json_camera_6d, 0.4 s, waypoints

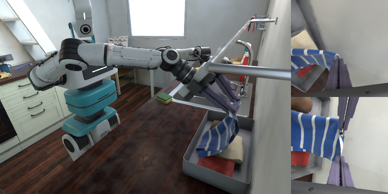R 276 42 549, 77 64 -5, 46 -61 -64, 3. L 333 7 629, 31 80 -52, 47 -60 -65, 3. Base. Camera 1444, -6 -90 -44
{"right": {"position": [0.276, 0.042, 0.549], "rotation": [0.438, -0.475, 0.763, 0.463, -0.608, -0.645], "gripper": 0.003}, "left": {"position": [0.333, 0.007, 0.629], "rotation": [0.830, 0.047, 0.556, 0.466, -0.604, -0.646], "gripper": 0.003}, "base": [0.000, 0.000, 0.000]}

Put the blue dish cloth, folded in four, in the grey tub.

{"right": {"position": [0.320, 0.090, 0.553], "rotation": [0.396, -0.491, 0.776, 0.370, -0.688, -0.624], "gripper": 0.000}, "left": {"position": [0.376, 0.054, 0.633], "rotation": [0.842, -0.028, 0.539, 0.379, -0.681, -0.627], "gripper": 0.005}, "base": [0.000, 0.000, 0.000]}
